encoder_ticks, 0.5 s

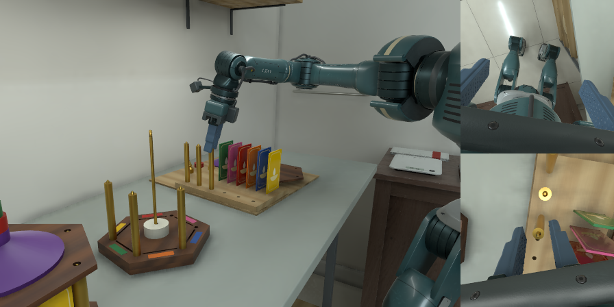R joints 86 94 -82 110 -101 87 61, 379 -512 140, 18 -18 -97, -71 -71 0, 29. L joints 153 11 -112 78 -29 101 -121, 352 26 451, 0 0 -100, 0 -100 0, 110. Torso joints 380. Base. Camera 750 254 345, -47 -84 -26, -87 49 1
3030,3116,1120,3298,901,3040,2742,29,3794,2177,773,2930,1716,3193,674,110,380,0,0,2048

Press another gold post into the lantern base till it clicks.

3001,3121,1097,3306,885,2992,2754,29,3794,2177,773,2930,1716,3193,674,110,380,0,0,2048
